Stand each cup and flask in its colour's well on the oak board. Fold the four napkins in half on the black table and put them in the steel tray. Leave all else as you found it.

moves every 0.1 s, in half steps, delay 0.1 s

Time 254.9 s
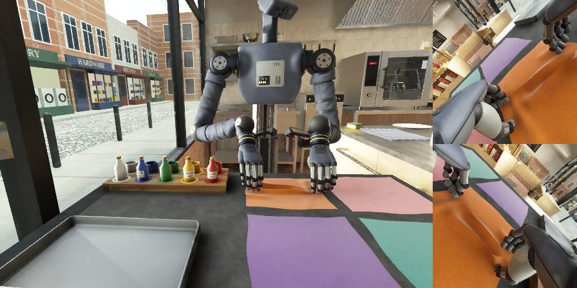C514 R531577423499599489506489401036t515521624i521572626m504572625r488573622l473574609e481548515 L578577415499599489532511594038t515479624i521427625m504426625r488427622l472425609e634552505

R504510508 L499506504t500515501m500498500
Rt501483500 Lt500515501i500499500l500498500
Rm500501500l500501500 Lm500502500
Rt502485500i500503500m500503500r500503500l500503500 Lt501514500i500498500m500499500r500497500l500498500
Rt502485500 L500508503
R503510510t502483500i500505500m500504500r500505500l500504500 Lt501516499i500495500m500496500r500496500l500496500
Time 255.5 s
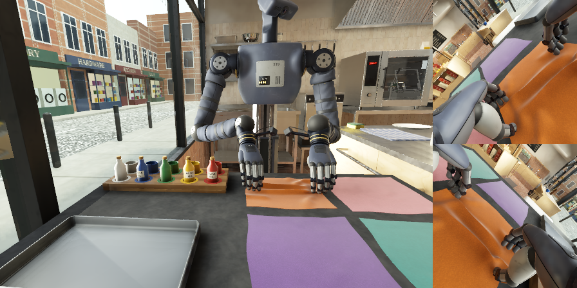C514 R531577423499599489506489401047t515515624i521576626m504577625r488577622l472579609e481548515 L578577415499599489532511594047t515485625i521424625m504423625r488423622l472421609e633552505

Ri500503500m500503500r500503500l500503500
R504510508t502482499i500504500m500505500r500504500l500505500 L499508504t501515499i500495500m500495500r500496500l500496500
R504510508m500503500r500503500 Lt501514499l500497500
R504510508t502482498i500505500m500504500r500505500l501503500 Lt501515499i500496500m500495500r500495500l500495500
R503510510m500503500l500502500 Le507498501
